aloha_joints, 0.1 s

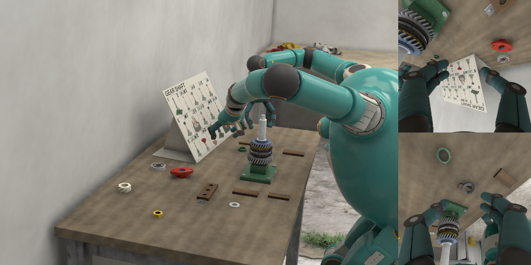R joints 96 76 -66 113 -71 85 25, 427 -191 130, -18 19 -97, -82 -57 4, 59, tips 0 -39 146, 12 38 146, -12 37 147. L joints 133 83 -112 125 -80 29 105, 491 112 175, 32 -55 -78, 78 62 -12, 59, tips 0 39 145, 12 -37 146, -12 -37 146. Torso joints 410. Camera 60 1807 766, 28 -91 -32, -95 -30 3
[2.328, 1.445, -1.960, 2.178, -1.397, 0.514, 1.833, 0.47, 0.000, 0.039, 0.145, 0.012, -0.037, 0.146, -0.012, -0.037, 0.146, 1.680, 1.328, -1.143, 1.975, -1.236, 1.486, 0.431, 0.47, 0.000, -0.039, 0.146, 0.012, 0.038, 0.146, -0.012, 0.037, 0.147, 0.410]

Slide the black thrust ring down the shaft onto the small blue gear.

[2.283, 1.325, -1.968, 2.038, -1.475, 0.481, 1.966, 0.53, 0.000, 0.043, 0.145, 0.012, -0.041, 0.147, -0.012, -0.042, 0.146, 1.679, 1.280, -1.160, 2.050, -1.339, 1.511, 0.310, 0.47, 0.000, -0.039, 0.146, 0.012, 0.038, 0.147, -0.012, 0.038, 0.147, 0.410]
